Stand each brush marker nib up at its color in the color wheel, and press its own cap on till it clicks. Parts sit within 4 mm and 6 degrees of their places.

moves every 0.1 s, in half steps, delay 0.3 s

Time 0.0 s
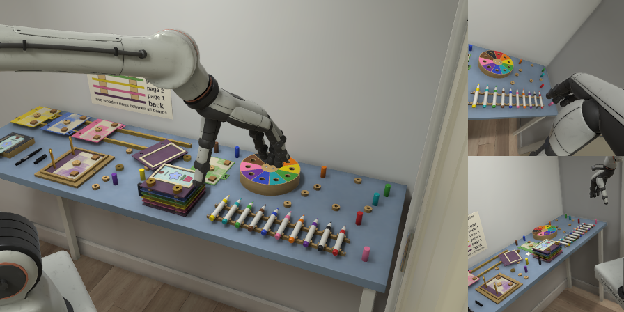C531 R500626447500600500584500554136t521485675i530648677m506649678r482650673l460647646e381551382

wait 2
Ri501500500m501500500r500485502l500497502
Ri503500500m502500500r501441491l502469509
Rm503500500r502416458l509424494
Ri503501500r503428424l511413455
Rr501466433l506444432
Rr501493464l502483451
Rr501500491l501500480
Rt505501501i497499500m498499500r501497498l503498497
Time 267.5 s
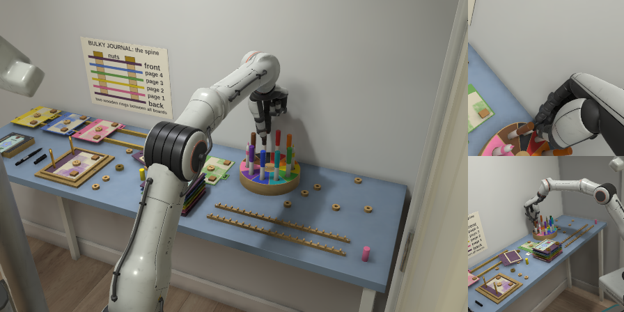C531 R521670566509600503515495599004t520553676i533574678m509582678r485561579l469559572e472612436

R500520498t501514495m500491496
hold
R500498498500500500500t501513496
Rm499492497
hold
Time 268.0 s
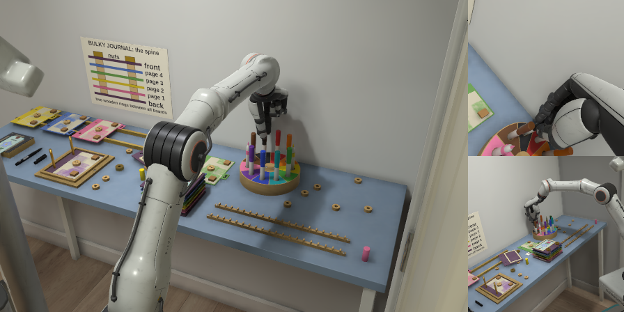C531 R521671566510599504515495599003t520554676i533574678m509582677r485561579l469559572e472612436

hold
hold
Ri499496498m500490496
R498500496498500502500t501509497i499497499m500493497
Rt500503499i500499500m500498499
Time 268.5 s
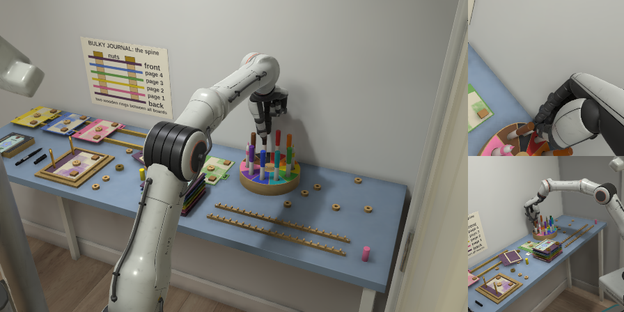C531 R521671567510599504515495599003t521554676i533574678m508582677r485561579l469559572e472612436

R500498496t500499500i500501500m500501500
Rt500499500i500501500m500502500
Rt500498500i500502500m500502500
Rt500498500i500503500m500503500
Rt500494500i500509500m500507500r500499502l500499502
Rt501489500i500517500m500514500r500498506l501498505
Rt501487500i500523499m500518500r500498505l500498504
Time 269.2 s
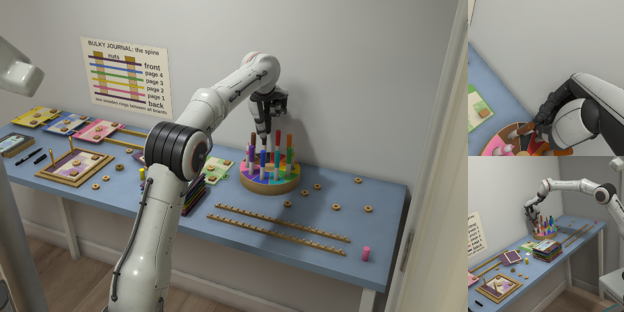C531 R521670566509600503515496599007t521552676i534576678m509584678r485561579l469559572e472613436

Ri500516499m500511500r500498509l501498507
Ri500506500m500501500r500500506
Ri500498501m500494500r500500505l501500505
Rr500500503l501500502
Rr500500503l501500502
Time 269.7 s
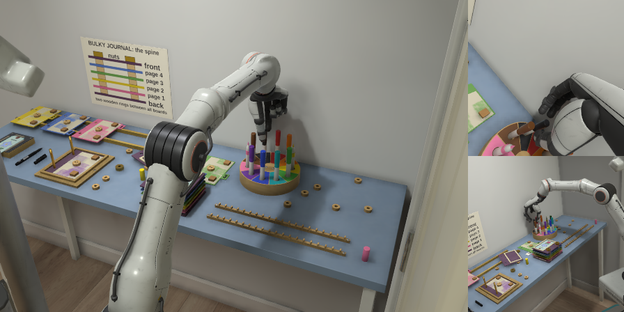C531 R521671566509600503515496599040t521538676i534598677m509602678r486558586l469557577e472613436

Rr500499502l501500502
Rr500499502l500500502
hold
R500490498
R500480498
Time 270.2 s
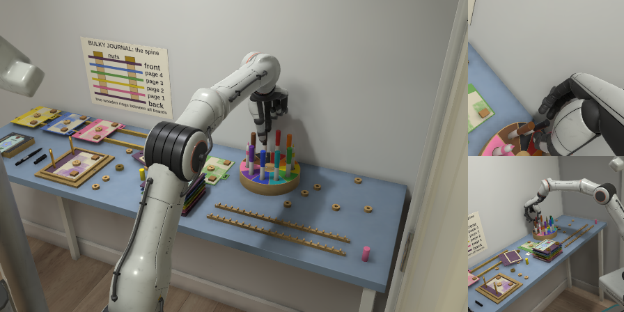C531 R521671566509600503515496599038t521537676i534596678m509596678r486558592l470556583e472612436

R494464496
R484448494500504500500
R458446490500510500500
R424468482500516502500
R398492478500520502500
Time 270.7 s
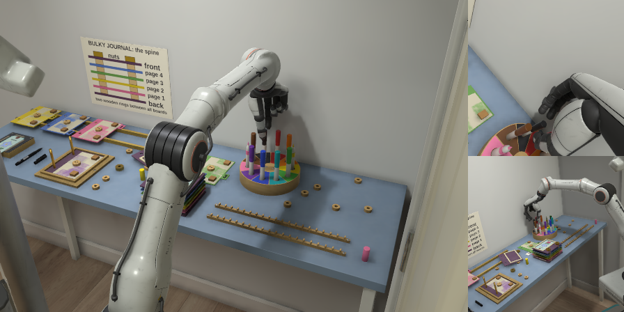C531 R521667566509600503515496599038t521537676i534596678m509596678r486557594l469556584e472613437

R392506476500522502500
R394514478500524502500
R394518478498526504500
R396520478498526504500
R396520478498526504500
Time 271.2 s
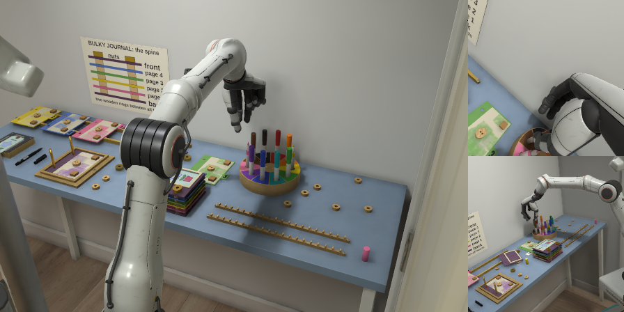C531 R500661562508600502530495595038t521537676i534596678m509596678r486557594l469556584e462606428

R394520476498528504500
R396518478498528504500
R394520478498528504500
R396520478498528504500
R396522478498526506500
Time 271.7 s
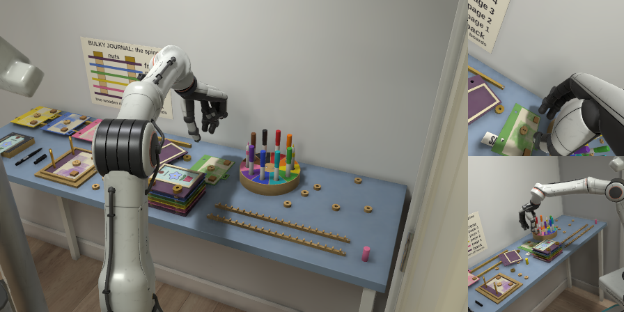C531 R472666557505600501553497585038t521537676i534596678m509596678r486557594l469556584e452602421

R396524478498524506500
R400528478498522504500
R404534480498520504500
R424536484498514504500
R456534490498508502500
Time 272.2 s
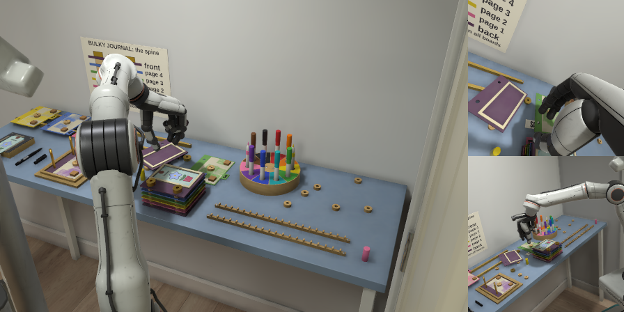C531 R443672551502600501573498568038t521537676i534596678m509596678r486557594l469556584e444603423

R484524494498504502500
R496510498
R500502498498500502500
hold
hold
